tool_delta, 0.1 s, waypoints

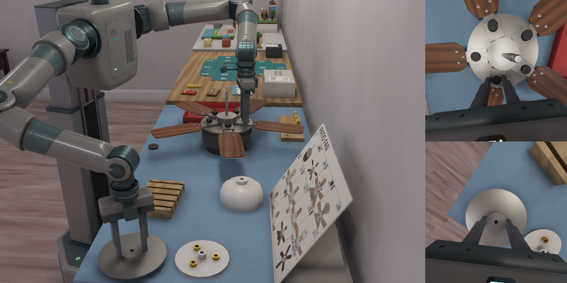R -222 738 893, 0 100 0, 91 0 42, 57. L 118 633 1554, 0 100 0, -13 0 99, 33. Base. Camera 771, -1 43 90, 100 1 0

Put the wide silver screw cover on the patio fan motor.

R533548420500500484490 L500501500500500375500 B500500500
